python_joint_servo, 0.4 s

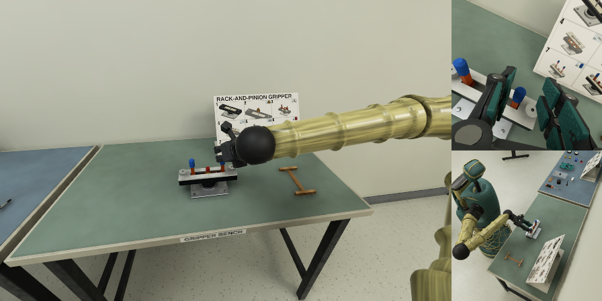R joints 129 55 67 141 55 70 88, 640 -147 157, 81 9 -58, 12 -99 1, 42. Torso joints 468. Head -14 32. Camera 138 -21 488, 82 -21 -53, -24 -97 0
arm.servo_j([2.255, 0.963, 1.166, 2.459, 0.966, 1.230, 1.535])
arm.gripper.move(0.042)
torso.move(0.468)
head.move(-0.247, 0.556)

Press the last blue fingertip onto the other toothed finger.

arm.servo_j([2.316, 1.201, 1.145, 2.458, 1.133, 0.973, 1.096])
arm.gripper.move(0.059)
